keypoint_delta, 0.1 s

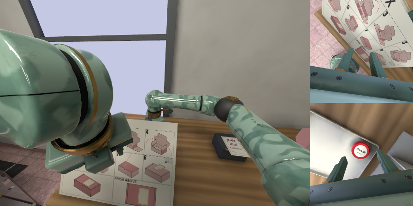R -1 402 432, 1 100 0, 51 0 -86, 72. L -109 222 166, -11 92 38, 87 -10 48, 40. Base. Camera 484, 0 44 90, 100 0 0

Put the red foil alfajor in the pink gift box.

R497531500500500499501499499 L500500500 B500500500
